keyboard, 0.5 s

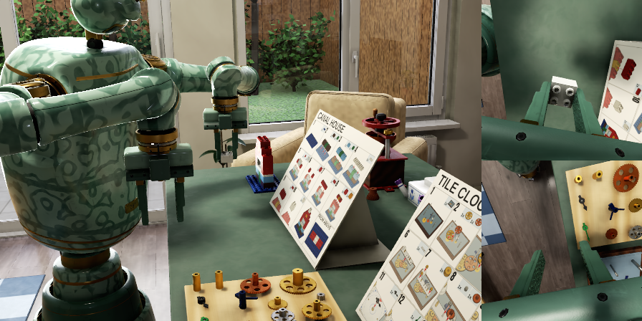R -149 350 898, -1 100 1, 98 1 18, 48. L -52 385 1411, -1 100 0, 100 1 -1, 30. Base. Camera 560, -1 27 96, 100 4 0

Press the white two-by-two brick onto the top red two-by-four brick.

L> d45 r15 w107 q4 x10
